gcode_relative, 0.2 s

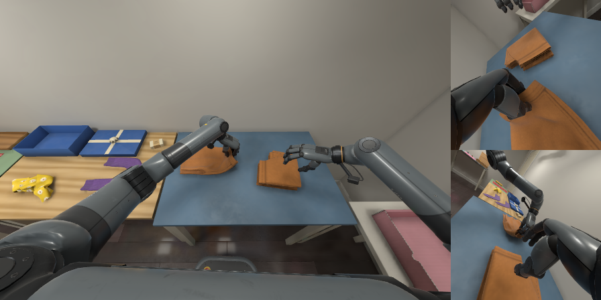R 484 -264 953, 14 34 -93, 36 86 37, 54, tips 16 12 123, 27 82 125, 6 82 124, -16 83 121. L 605 -5 847, -1 8 -100, -8 99 8, 0, tips 15 -37 123, 24 -51 124, 6 -52 124, -13 -48 121. Base. Head 2 50. Camera 128 2 1460, 64 2 -77, 3 -100 0

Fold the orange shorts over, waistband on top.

T1 G91 G1 X0.0 Y0.0 Z0.0 A0.0 B0.0 C0.0 S54.1
T2 G91 G1 X0.2 Y8.4 Z8.4
